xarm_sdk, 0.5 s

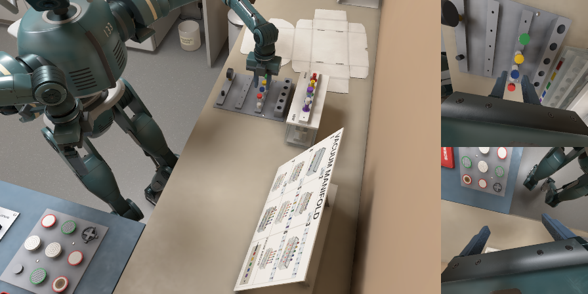R 300 -208 308, 0 -1 -100, -74 68 -1, 110. L 392 427 98, 0 0 -100, 94 35 0, 31. Base. Camera 908 -399 992, -41 46 -79, 78 62 -4
right.set_servo_cartesian([300.1, -207.7, 307.8, -179.7, -0.4, -132.6])
right.set_gripper_position(850)
left.set_servo_cartesian([392.3, 427.0, 98.0, -179.8, 0.1, 110.3])
left.set_gripper_position(238)
base.move(0.0, 0.0, 0.0)

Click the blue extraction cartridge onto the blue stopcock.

right.set_servo_cartesian([300.3, -207.6, 307.8, -179.7, -0.4, -132.6])
left.set_servo_cartesian([392.8, 427.9, 74.0, -179.8, 0.1, 110.3])
